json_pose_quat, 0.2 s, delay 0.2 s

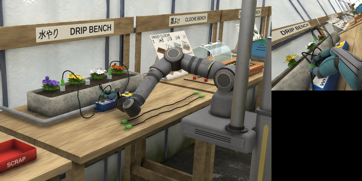R 569 233 71, 96 25 -9, 26 -96 9, 6, tips 15 30 104, 24 47 106, 9 50 106. Base. Camera -608 1556 580, 58 -77 -26, -80 -61 3
{"arm": {"position": [0.569, 0.233, 0.071], "rotation": [0.057, -0.728, -0.125, -0.672], "gripper": 0.006, "thumb": [0.015, 0.030, 0.104], "index": [0.024, 0.047, 0.106], "middle": [0.009, 0.050, 0.106]}, "base": [0.000, 0.000, 0.000]}

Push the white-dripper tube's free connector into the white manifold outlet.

{"arm": {"position": [0.570, 0.234, 0.076], "rotation": [0.059, -0.725, -0.124, -0.675], "gripper": 0.000, "thumb": [0.016, 0.055, 0.092], "index": [0.017, 0.031, 0.099], "middle": [0.004, 0.033, 0.097]}}
